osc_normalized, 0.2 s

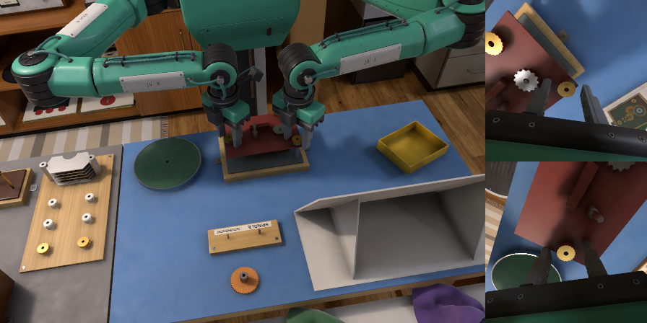R 465 -79 95, -1 0 -100, 77 64 -1, 44. L 503 80 97, 0 1 -100, 77 64 1, 44. Base. Camera 1145 -76 784, -65 2 -76, 12 99 -7

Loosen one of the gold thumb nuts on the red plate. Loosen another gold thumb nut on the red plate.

[0.006, -0.001, 0.000, 0.000, 0.000, 0.000, 0.92, 0.000, -0.001, 0.002, 0.000, 0.000, 0.000, 0.92, 0.000, 0.000, 0.000]
